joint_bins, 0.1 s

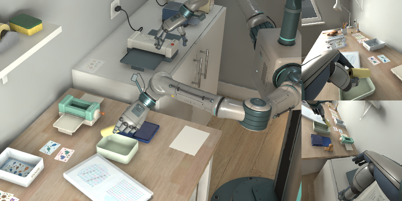R joints 155 55 54 119 80 79 -154, 480 -138 219, 0 0 -100, 98 18 0, 93, tips 15 -10 122, 21 103 119, 4 105 123, -13 105 119, -28 101 98. L joints 102 47 82 84 31 83 -89, 724 256 115, 46 -27 -84, -50 -86 0, 9, tips 15 -25 122, 16 -65 123, 7 -33 70, -8 -29 65, -17 -31 56. Torso joints 599. Camera 776 1657 1233, -10 -81 -58, -99 11 2

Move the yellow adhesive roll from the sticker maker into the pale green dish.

128 128 128 128 128 128 128 255 128 128 128 128 128 128 128 128 128 128 128 128 128 128 128 128 129 127 129 128 127 129 0 128 128 128 128 128 128 128 128 128 128 128 128 128 128 128 128
